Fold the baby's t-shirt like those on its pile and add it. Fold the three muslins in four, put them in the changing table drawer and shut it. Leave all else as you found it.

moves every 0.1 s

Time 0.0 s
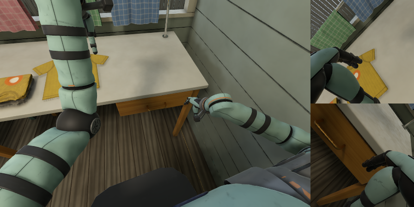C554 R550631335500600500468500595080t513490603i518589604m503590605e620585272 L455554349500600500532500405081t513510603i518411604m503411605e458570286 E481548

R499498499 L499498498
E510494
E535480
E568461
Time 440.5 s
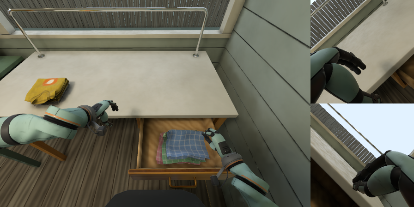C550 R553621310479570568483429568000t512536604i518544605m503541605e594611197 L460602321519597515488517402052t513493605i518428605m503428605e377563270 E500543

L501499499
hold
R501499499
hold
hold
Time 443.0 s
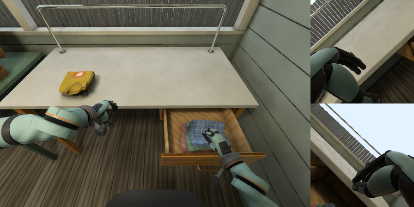C550 R553621310479570568483429568000t512536604i518544605m503541605e594611197 L460602321519597515488517402052t513493605i518428605m503428605e377563270 E500543

R502499494501500500500
R506499488503500500500
R509501482504501500500
R512503478505501500500
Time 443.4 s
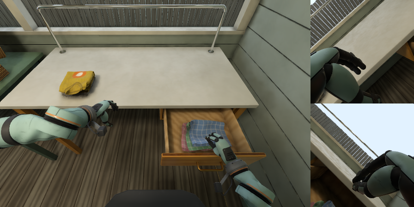C550 R556621306480568570483427566000t512536604i518544605m503541605e594608191 L460602321519597515488517402052t513493605i518428605m503428605e377563270 E500543

R513505476505501500500
R512506475506500501500
R511508475505500501500
R510511476505500501500
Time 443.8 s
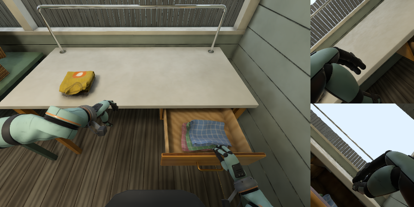C550 R561625295480561576484421559000t512536604i518544605m503541605e590601180 L460602321519597515488517402052t513493605i518428605m503428605e377563270 E500543

R509515476504500501500
R508520477504500501500
R505522485
R502523493
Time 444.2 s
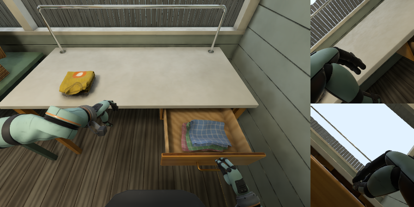C550 R564634287479557579485418555000t512536604i518544605m503541605e586598174 L460602321519597515488518402052t513493605i518428605m503428605e377563270 E500543

R501524498
R501524500
R500520500500500500500
R500516501
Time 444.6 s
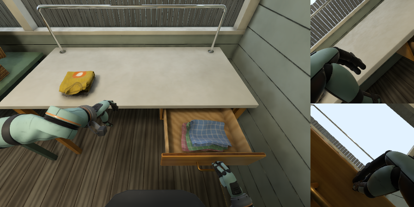C550 R564643287479557579485418555000t512536604i518544605m503541605e584602177 L460602321519597515488517402052t513493605i518428605m503428605e377563270 E500543

R500509500
hold
hold
R500499503
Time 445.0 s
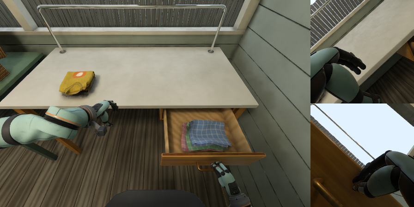C550 R564646287479557579485418555000t512536604i518544605m503541605e584603178 L460602321519597515488517402052t513493605i518428605m503428605e377563270 E500543

R500500508
R501500512
R501499514
R500499516
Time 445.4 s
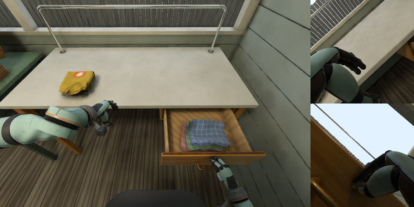C550 R564646293479557579485418555000t513535604i518543605m503539604e585605182 L460602321519597515488518402052t513493605i518428605m503428605e377563271 E500543

R500499520m500502501
R500500522t500504499
R500500522
R500499521
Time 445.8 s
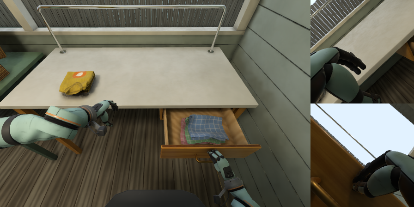C550 R564646301479557579485418555000t513535604i518543605m504539604e586610188 L460602321519597515488518402052t513493605i518428605m503428605e377563271 E500543

R500499521
R500499521
R500499521
R500499521
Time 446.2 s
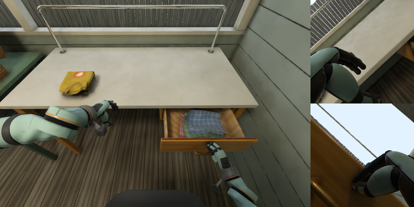C550 R564646310479557579485418555000t513535604i518543605m504538604e587613195 L460602321519597515488518402052t513493605i518428605m503428605e377563271 E500543

R500499522
R500499521
R501499521
R501499521
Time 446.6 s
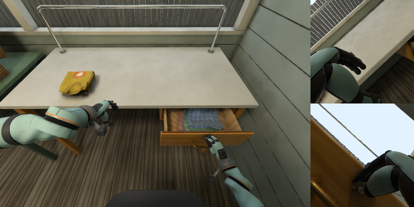C550 R564646318479557579485418555000t513535604i518543605m504538603e588616203 L460602321519597515488518402052t513493605i518428605m503428605e377563270 E500543

R500499521
R501499521
R501499521
R501499521
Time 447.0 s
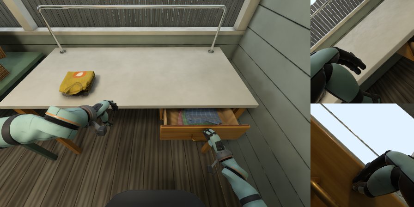C550 R564646327479557579485418555000t513535604i518543605m504538604e589618211 L460602321519597515488518402052t513493605i518428605m503428605e377563270 E500543

R500499521
R500499521
R501499520
R501499520
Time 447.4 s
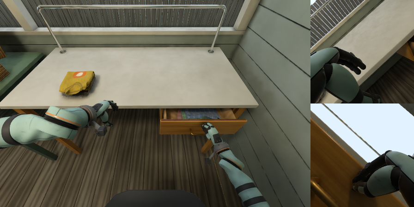C550 R564646335479557579485418555000t513535604i518543605m504538604e589620219 L460602321519597515488518402052t513493605i518428605m503428605e377563270 E500543

R501499521
R501499521
R501499521
R501499519
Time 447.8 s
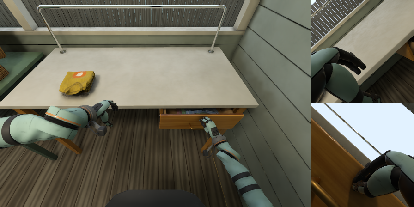C550 R564646343479557579485418555000t513535604i518543605m504538604e589621227 L460602321519597515488518402052t513493605i518428605m503428605e377563270 E500543

R501499518
R501499514
R501499511
hold
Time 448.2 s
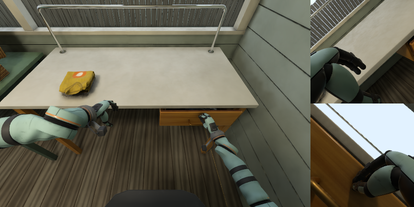C550 R564646349479557579485418555000t513535604i518543605m504538604e589621233 L460602321519597515488518402052t513493605i518428605m503428605e377563270 E500543

hold
R501499501
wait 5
R501499502502501501500
R501499502505502501500
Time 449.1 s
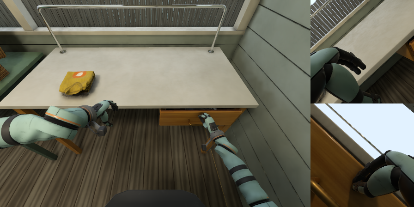C550 R564646349479556580486417554000t513535604i518543605m504538603e588621233 L460602321519597515488518402052t513493605i518428605m503428605e377563270 E500543

R501500503507502502500
R501500504508502502500
R500500505508502502500
R500500506508502502500
